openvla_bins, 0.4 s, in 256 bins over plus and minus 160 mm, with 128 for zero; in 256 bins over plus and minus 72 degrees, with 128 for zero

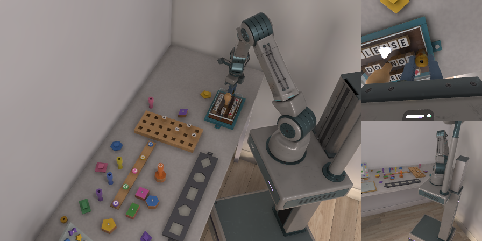R 251 -145 1931, -5 66 75, 54 -62 57, 24. Base. Camera 1413, 5 -66 -75

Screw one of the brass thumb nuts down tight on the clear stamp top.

128 128 127 124 182 189 0 128 128 128
